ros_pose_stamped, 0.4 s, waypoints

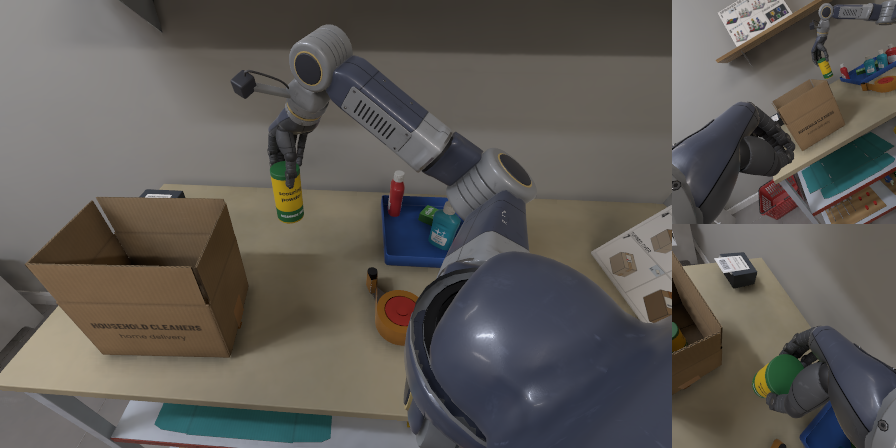R 531 -360 307, -8 20 -98, 94 -31 -14, 50, tips 15 14 124, 21 78 125, 4 80 125, -13 74 121, -27 75 109. L 397 341 353, 9 -50 -86, -51 72 -47, 0, tips 15 -42 124, 21 -51 125, 5 -50 125, -13 -51 122, -28 -53 109. Base. Head -45 41. Camera 93 -60 631, 53 -54 -65, -71 -70 0
right_pose: {position: {x: 0.5306, y: -0.3599, z: 0.3066}, orientation: {x: -0.808, y: -0.579, z: -0.023, w: 0.105}}
right_gripper: {position: 0.0498}
right_thumb: {thumb_x: 0.0148, thumb_y: 0.0141, thumb_z: 0.1242}
right_index: {index_x: 0.0209, index_y: 0.0781, index_z: 0.1253}
right_middle: {middle_x: 0.0038, middle_y: 0.0797, middle_z: 0.1255}
right_ring: {ring_x: -0.0128, ring_y: 0.0737, ring_z: 0.1213}
right_little: {little_x: -0.0273, little_y: 0.0750, little_z: 0.1092}
left_pose: {position: {x: 0.3975, y: 0.3414, z: 0.3527}, orientation: {x: 0.265, y: -0.928, z: 0.260, w: 0.027}}
left_gripper: {position: 0.0000}
left_thumb: {thumb_x: 0.0146, thumb_y: -0.0416, thumb_z: 0.1238}
left_index: {index_x: 0.0213, index_y: -0.0513, index_z: 0.1255}
left_middle: {middle_x: 0.0045, middle_y: -0.0496, middle_z: 0.1246}
left_ring: {ring_x: -0.0126, ring_y: -0.0509, ring_z: 0.1219}
left_little: {little_x: -0.0279, little_y: -0.0526, little_z: 0.1090}
base: {forward: 0.0000, left: 0.0000, turn_left: 0.000}
head: {pan: -0.791, tilt: 0.711}

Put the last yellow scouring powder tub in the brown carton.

right_pose: {position: {x: 0.5748, y: -0.2826, z: 0.3796}, orientation: {x: -0.802, y: -0.591, z: -0.043, w: 0.074}}
right_gripper: {position: 0.0349}
right_thumb: {thumb_x: 0.0158, thumb_y: 0.0350, thumb_z: 0.1212}
right_index: {index_x: 0.0201, index_y: 0.0657, index_z: 0.1233}
right_middle: {middle_x: 0.0046, middle_y: 0.0712, middle_z: 0.1236}
right_ring: {ring_x: -0.0127, ring_y: 0.0735, ring_z: 0.1213}
right_little: {little_x: -0.0273, little_y: 0.0748, little_z: 0.1092}
left_pose: {position: {x: 0.3971, y: 0.3420, z: 0.3524}, orientation: {x: 0.265, y: -0.928, z: 0.260, w: 0.027}}
left_thumb: {thumb_x: 0.0157, thumb_y: -0.0441, thumb_z: 0.1232}
left_index: {index_x: 0.0212, index_y: -0.0482, index_z: 0.1243}
left_middle: {middle_x: 0.0046, middle_y: -0.0485, middle_z: 0.1243}
left_ring: {ring_x: -0.0126, ring_y: -0.0513, ring_z: 0.1219}
left_little: {little_x: -0.0279, little_y: -0.0530, little_z: 0.1090}
base: {forward: 0.0001, left: 0.0000, turn_left: 0.000}
head: {pan: -0.789, tilt: 0.711}
